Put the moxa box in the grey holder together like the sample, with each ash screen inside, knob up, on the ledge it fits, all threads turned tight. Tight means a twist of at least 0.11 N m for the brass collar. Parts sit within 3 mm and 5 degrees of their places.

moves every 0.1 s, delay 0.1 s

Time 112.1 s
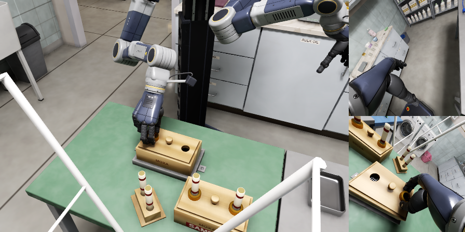C542 R484648393500600500467500406032t515523625i523569626m506570625r490540566l479540559e453624481 L624607428498600496406497466096t515512623i521394624m504394625r487393622l472396602e542589462

R500500501i500494500m500495500
R500500501499504500500i500494500m500495500
R500499502500511500500t500504499i500498499m500498499
R501500502500519500500t501512498i499496498m500496498r500501498l500500499
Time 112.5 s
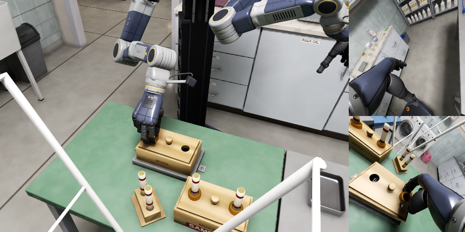C542 R484648393500600500460500408029t515521625i524564626m506566626r490540566l479540559e454624480 L624607428498600496406497466096t515512623i521394624m504394625r487393622l472396602e542589462

R501500502500527500500t502519495i499492497m500493496r500500497l500500497
R500499501500532500500t503520495i498490497m500490496e509493473
R499499501500534500500i498489497m500488496r500500497l501501498
R498499502500531501500r500500497l501501498
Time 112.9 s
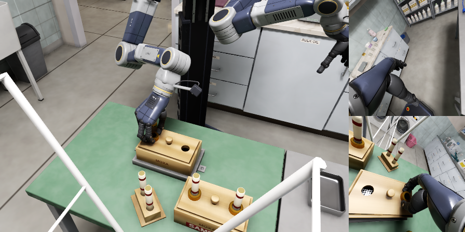C542 R484649393500600499425500434025t512525624i524563625m507568625r490540562l479540556e459622470 L625607428498600496406497466096t515512623i521394624m504394625r487393622l472396602e542589462

R499499503500525500500t507518495i498491497m499487495l501501498
R499499503500518500500t509518495r500500497l500500498
R499499504t511518496m498486495l500500498
hold
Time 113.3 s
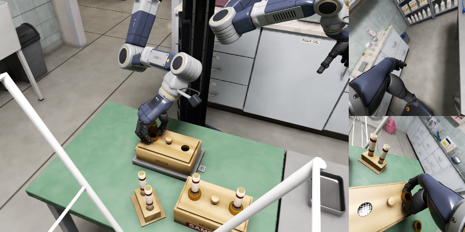C542 R484648392500600499411499455024t513526624i524561624m508568625r490540560l479541554e462621465 L625607428498600496406497466096t515512623i521394624m504394625r487393622l472396602e542589463

R499500505501501500500m498486495r500501498l500501498
hold
R499500504501500500500t502509498i499497499m499492497r500500499l500500499
R499500504501498500500t500501500i500499500m500499500r500499501l500499501
R499500505501497500500t500499500i500501500m500501500
